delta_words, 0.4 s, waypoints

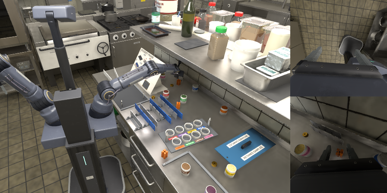R 310 906 1577, 33 65 68, 90 0 -44, 50. L -894 754 1123, 0 100 1, 85 0 52, 110. Base. Camera 1009, 0 59 81, 100 0 0

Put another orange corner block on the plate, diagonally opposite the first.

R right 1 down 65 tipaway 0 L right 0 tipaway 0 B500500500
